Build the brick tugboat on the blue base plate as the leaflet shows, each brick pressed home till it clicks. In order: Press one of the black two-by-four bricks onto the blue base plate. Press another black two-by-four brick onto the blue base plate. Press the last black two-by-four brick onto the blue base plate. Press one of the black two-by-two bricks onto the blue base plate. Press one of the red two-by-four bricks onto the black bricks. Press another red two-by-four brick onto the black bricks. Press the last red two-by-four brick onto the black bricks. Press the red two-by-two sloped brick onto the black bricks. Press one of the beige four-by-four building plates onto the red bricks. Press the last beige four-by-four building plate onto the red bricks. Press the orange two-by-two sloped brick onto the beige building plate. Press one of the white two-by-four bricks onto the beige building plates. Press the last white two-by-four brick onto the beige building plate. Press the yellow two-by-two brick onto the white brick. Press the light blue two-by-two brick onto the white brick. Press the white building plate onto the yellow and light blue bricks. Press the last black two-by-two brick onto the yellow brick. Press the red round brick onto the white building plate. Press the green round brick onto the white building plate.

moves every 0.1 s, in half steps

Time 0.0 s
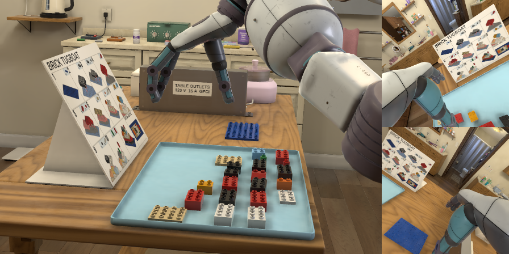C513 R544545730501600500400500506119t521486652i530630654m506630655e677516760 L504561565501600500600499494119t522514652i530370654m506370654e574554467

hold
B499503496
B495509486
B491517473
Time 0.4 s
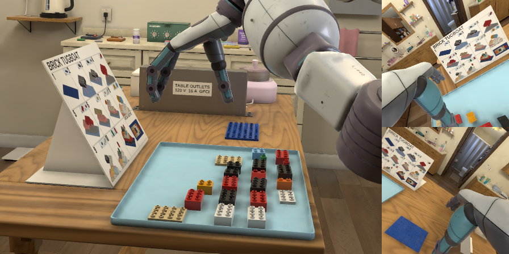C513 R548546733501600500400501509119t521486652i530630654m506630655e680516759 L504562569501600500600499491119t522514652i530370654m506370654e573554468

B487525462
B485529456
B485529456
B487526461
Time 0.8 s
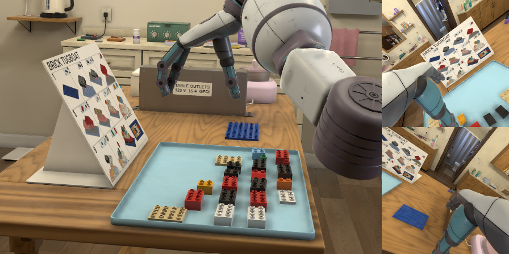C513 R574544737500600500402500521119t521486652i530630654m506630655e707516748 L509561580501600500598500479119t522514652i530370654m506370654e564554472

B490520470
B494511482
hold
hold
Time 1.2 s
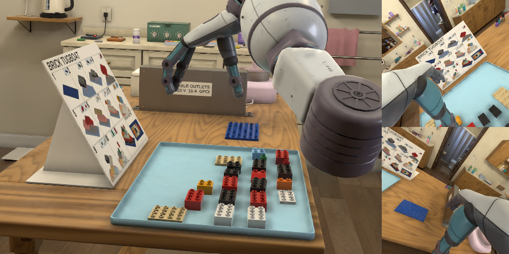C513 R583545738500600500403500526119t521486652i530630654m506630655e719516741 L511561585501600500597500474119t522514652i530370654m506370654e559554475

hold
hold
hold
hold
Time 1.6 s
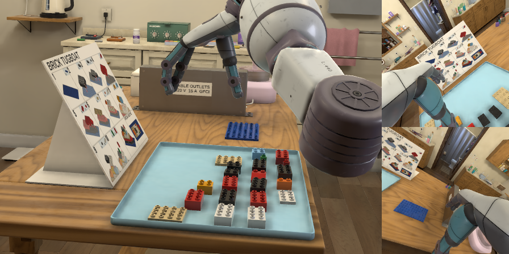C513 R582545739500600500403500526119t521486652i530630654m506630655e719516742 L510561585501600500597499474119t522514652i530370654m506370654e559554475

hold
hold
hold
hold
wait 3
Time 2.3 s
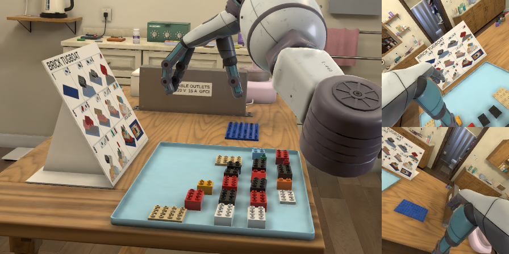C513 R582545739501600500403500526119t521486652i530630654m506630655e719516741 L510561585501600500597499474119t522514652i530370654m506370654e559554475

R503502501
R503504501498502501500
R503504501e504504500
R504504500e506502499
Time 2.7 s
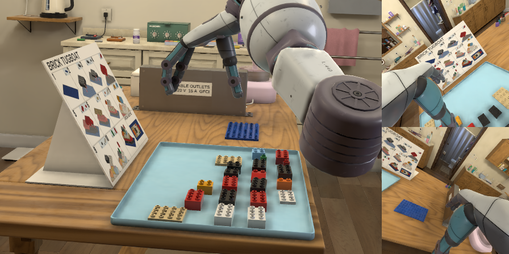C513 R583546739500600499404500527119t521486652i530630654m506630655e719517742 L510561585501600500597499474119t522514652i530370654m506370654e559554475

R504504498498502501500e504504500
R504506498e503508501
R504506500496502500500e504506500
R506510499496502500500e507512501
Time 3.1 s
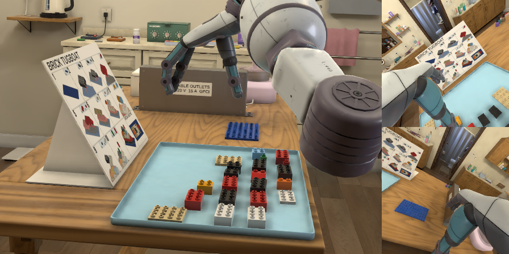C513 R584547739500600497404501528119t521486652i530630654m506630655e720518742 L510561585501600500597499474119t522514652i530370654m506370654e559554475

R505508497496502502500e507514501
R505510497496502502500e507514501
R504510498
R503510496496502500500
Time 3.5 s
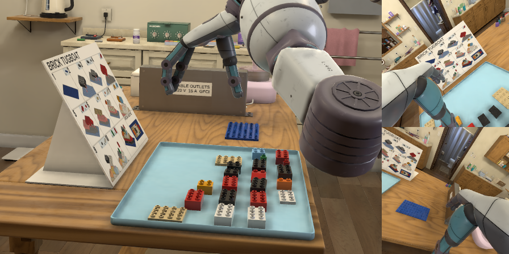C513 R585549738499600495404500529119t521486652i530630654m506630655e722522742 L510561585501600500597499474119t522514652i530370654m506370654e559554475

R504512494496504500500e505516502
R504512494496504500500e505516502
R503512492494502501500e505518502
R502514490494502501500
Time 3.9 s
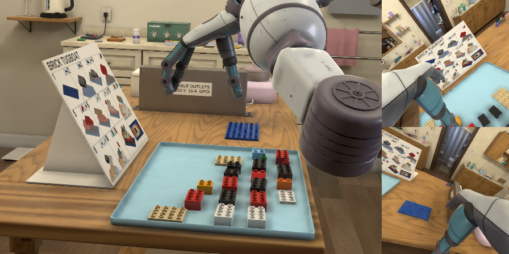C513 R585551736498600491405501531119t521486652i530630654m506630655e722526743 L510561585501600500597499474119t522514652i530370654m506370654e559554475

R501514488494502501500e499520503
R500514487e497524504
R498514486495500503500e499524503
R496516482494500501500e497524504
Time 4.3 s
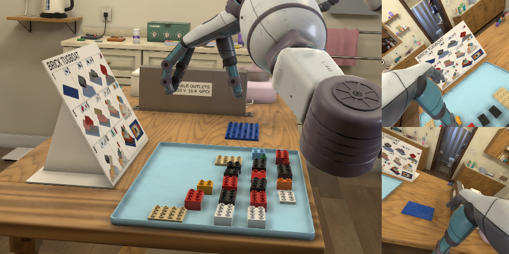C513 R585555733497599487405501532119t521486652i530630654m506630655e722530743 L510561585501600500597499474119t522514652i530370654m506370654e559554475

R495514480494500501500e491524504
R494514478494500501500e491524504
R491512476495500503500e491524504
R490514474494500501500e488522503
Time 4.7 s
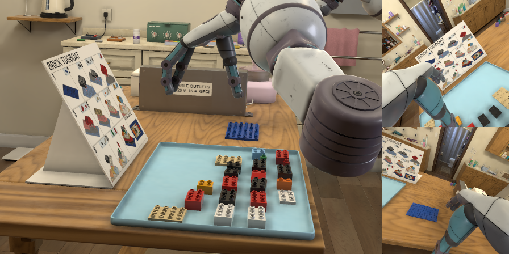C513 R583557728496598483405501532119t521486652i530630654m506630655e721535744 L510561585501600500597499474119t522514652i530370654m506370654e559554475

R489512472494500501500e485520505
R487510468494498501500
R486510467495498503500
R486508467496498502500e482516504 Le499500498
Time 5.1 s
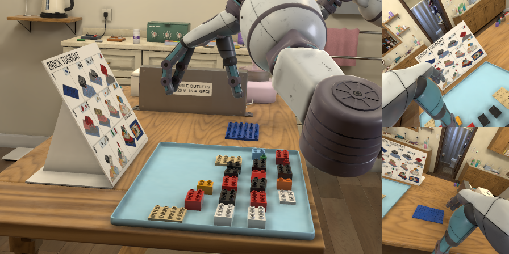C513 R581560721495597478405502531119t521486652i530630654m506630655e717540745 L510561585501600500597499474119t522514652i530370654m506370654e559554475

R486506465496498500500e480516505
R483504455496496500500e472514507
R480506454496496500500e472512507
R482506458496496500500e474510506
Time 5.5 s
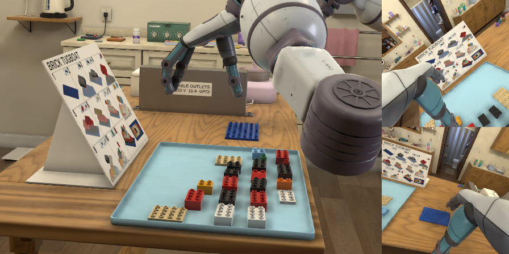C513 R577561713495597475404503529119t521486652i530630654m506630655e712543746 L510561585501600500597499474119t522514652i530370654m506370654e560553475

R484502457496496502500e475508503
R484500457498496501500e473506504
R486500456498496501500e468502502
R485498454498494501500e468500502
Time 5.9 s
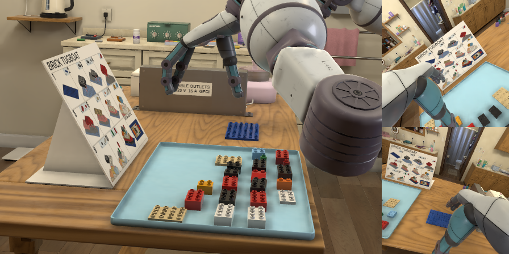C513 R574561703496596473404503526119t521486652i530630654m506630655e705545746 L510561585501600500597499474119t522514652i530370654m506370654e559554475

R483496455500494500500e473496504
R485496454500496500500e468494502
R488496455500496500500e472492502
R488494457502494499500e472488502
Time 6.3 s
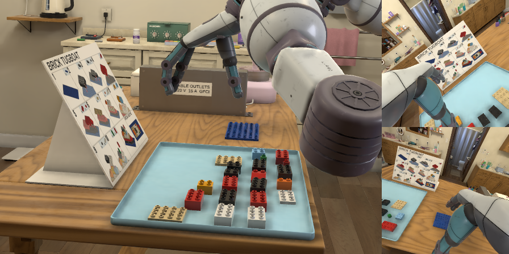C513 R571561693497596473403503523119t521486652i530630654m506630655e699544747 L510561585501600500597499474119t522514652i530370654m506370654e559554475

R488492457503494501500e470490501
R490494456503496501500e471488500
R491494458502496499500e471486500
R493492461504496498500e473476499
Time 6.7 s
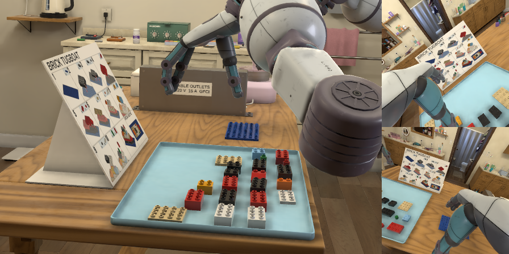C513 R568559684498597475402503519119t521486652i530630654m506630655e692540747 L510561585501600500597499474119t522514652i530370654m506370654e559554475

R495494462504496500500e475480499
R494492465504496500500e478478500
R497494466504496500500e477476498
R496492469506498499500e479472497 Le500498500
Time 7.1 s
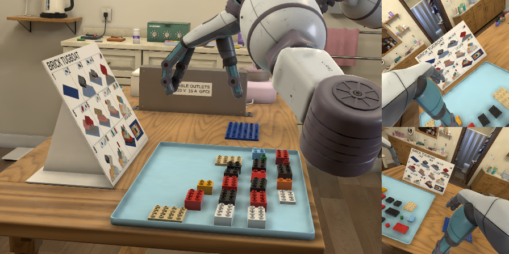C513 R567558676499598479401502516119t521486652i530630654m506630655e686535746 L510561585501600500597499474119t522514652i530370654m506370654e559554475

R499494470506498499500e478474495
R500494471506498499500e483474497
R500494476506498499500e485472496
R500492478506498499500e488472497
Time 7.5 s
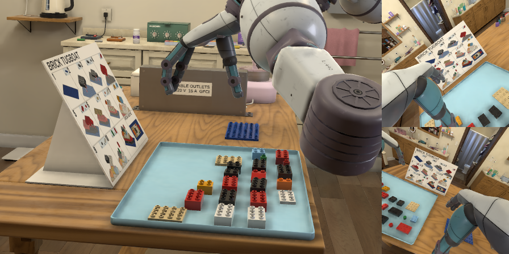C513 R567556670499599484401502515119t521486652i530630654m506630655e682529745 L510561585501600500597499474119t522514652i530370654m506370654e559554475

R501494479506500499500e489470496
R500494482507500501500e488470494
R503494483e493474494
R503494483504500500500e493472494
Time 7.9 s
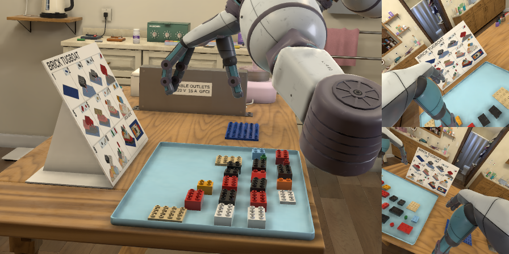C513 R567555666499599488401501515119t521486652i530630654m506630655e680523744 L510561585501600500597499474119t522514652i530370654m506370654e559554475

R503496488506500499500e493472494
R502494490506500499500e493474494
R502494490506500499500e496474495
R503496492506500499500e495474494
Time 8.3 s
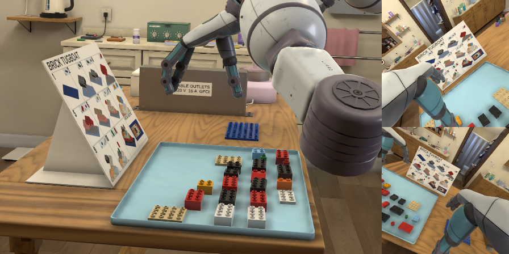C513 R568554664500600493401501515119t521486652i530630654m506630655e678517743 L510561585501600500597499474119t522514652i530370654m506370654e559554475

R504496494504500500500e497480495
R504496494504500500500e497480495
R505498496504500500500e497480493
R503498496504502500500e497482495
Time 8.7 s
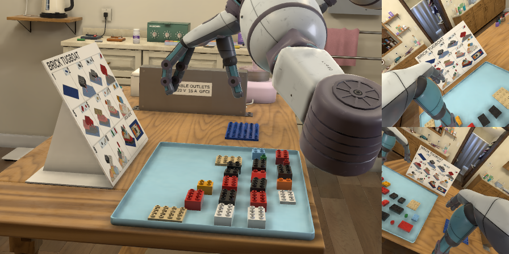C513 R569553663500600496401500515119t521486652i530630654m506630655e678513742 L510561585501600500597499474119t522514652i530370654m506370654e559554475

R503496496504502500500e498484496
Re497486495
R502498499503500501500
R502500499503500501500
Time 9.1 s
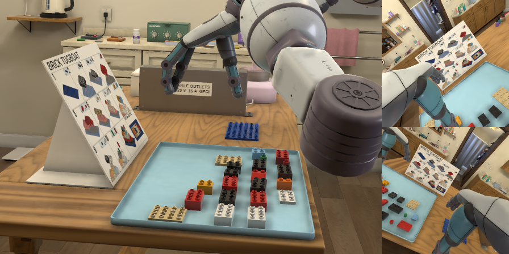C513 R569553662499600499401500516119t521486652i530630654m506630655e678510741 L510561585501600500597499474119t522514652i530370654m506370654e559554475

R502498499503500501500e500488496
hold
hold
hold
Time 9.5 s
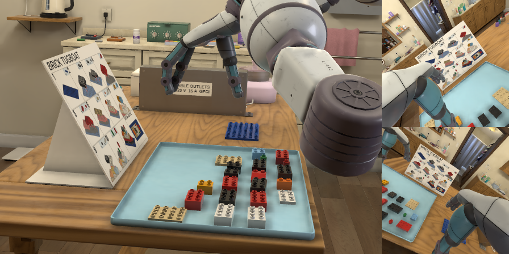C513 R569553662499600500401499516119t521486652i530630654m506630655e678508741 L510561585501600500597499474119t522514652i530370654m506370654e559554475

hold
hold
Ri498500500m500488500
Ri495500500m500458491
Ri493500499m501433464
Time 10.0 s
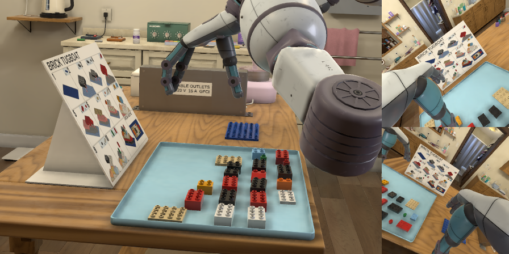C513 R569553662499600500401499516107t521486652i526629653m506599650e678509741 L510561585501600500597499474119t522514652i530370654m506370654e559554475

Ri494500499m503443446
Rm501470456
Rm501492476
Rm501498490
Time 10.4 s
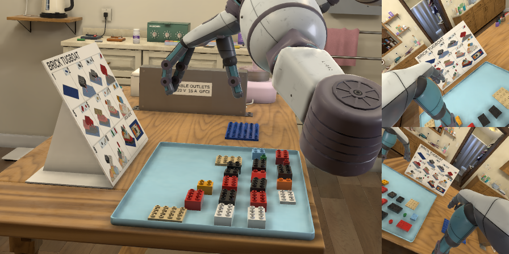C513 R569553662499600500401499516085t521486652i522629653m508554597e678509741 L510561585501600500597499474119t522514652i530370654m506370654e559554475

hold
R500498500t500502500i500491502 L501500497
R500490496t500505501i500488502m500500499 L503500483500498500500
R499480485t500508501i500487501e484494494 L506500466
